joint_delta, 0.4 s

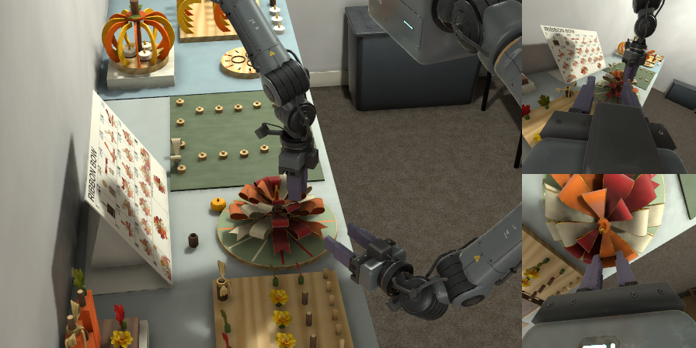R joints 82 4 -122 106 -59 -15 52, 295 2 123, -3 2 -100, -68 -74 0, 27. L joints -6 77 -54 99 17 59 44, 317 283 221, 33 -95 -1, -95 -33 -1, 49. Torso joints 736. Base. Camera 838 1339 1255, -26 -76 -60, -94 34 -2

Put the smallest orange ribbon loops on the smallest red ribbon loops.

R497502498499504495497513
